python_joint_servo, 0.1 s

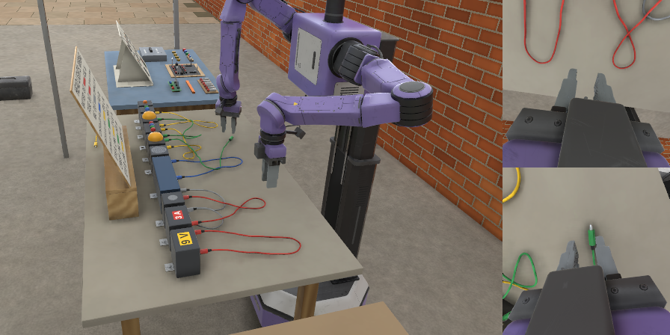R joints 128 -8 6 126 -42 -12 174, 337 -229 850, -8 -15 -99, -90 44 0, 30. L joints 110 92 55 129 -72 -95 68, 364 359 947, 0 0 -100, 3 -100 0, 30. Torso joints 821. Base. Camera 744 1380 1569, -27 -84 -47, -96 28 5
right.servo_j([2.231, -0.144, 0.099, 2.196, -0.730, -0.210, 3.031])
right.gripper.move(0.030)
left.servo_j([1.917, 1.612, 0.965, 2.251, -1.250, -1.651, 1.182])
left.gripper.move(0.030)
torso.move(0.821)
base.move(0.000, 0.000, 0.000)

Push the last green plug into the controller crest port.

right.servo_j([2.127, -0.226, 0.071, 2.150, -0.642, -0.119, 3.031])
left.servo_j([1.917, 1.612, 0.965, 2.252, -1.250, -1.651, 1.183])
